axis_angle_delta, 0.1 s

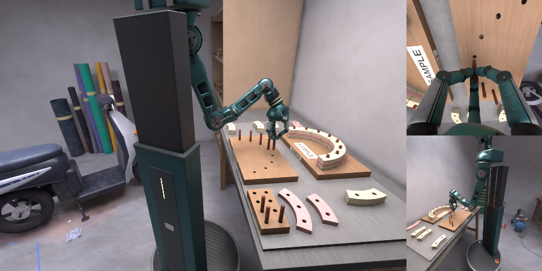R 278 -331 148, 0 0 -100, 7 100 0, 6, tips 0 -10 151, 10 6 151, -10 6 151. Base. Camera -622 -445 573, 79 44 -43, 47 -88 -5

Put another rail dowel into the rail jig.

position: -0.1 0.0 -1.6; gripper: 0.4; thumb: 0.0 1.6 -0.9; index: -2.1 -1.2 -1.5; middle: 2.1 -1.2 -1.5
base: 0.0 0.0 0.0
